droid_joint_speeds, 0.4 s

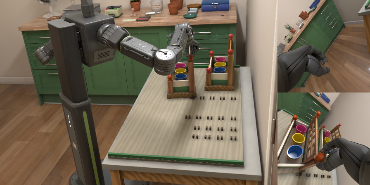R joints 36 70 -31 120 69 -68 19, 483 -280 259, -1 3 -100, 93 37 0, 30, tips 12 18 104, 19 60 106, 6 61 106, -9 34 49, -18 34 45. L joints -51 26 54 132 45 -65 12, 241 495 139, -1 3 -100, -90 -43 -1, 16, tips 12 -25 105, 20 -53 106, 5 -54 105, -8 -34 56, -18 -33 50. Torso joints 753. Base. Camera -661 -1671 910, 45 79 -43, 84 -54 -10

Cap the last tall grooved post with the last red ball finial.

[0.11, -0.01, 0.04, 0.01, 0.08, -0.12, 0.00, 0.62, 0.000, 0.000, 0.000, 0.000, 0.000, 0.000, 0.000, 0.000, 0.000, 0.000, 0.001, 0.004, 0.002, -0.002, 0.008, 0.00, 0.00, 0.00, 0.00, 0.00, 0.00, 0.00, 0.81, 0.000, 0.000, 0.000, 0.000, 0.000, 0.000, 0.000, 0.000, 0.000, 0.000, 0.000, 0.000, 0.000, 0.000, 0.000, 0.000, 0.000, 0.000, 0.000]
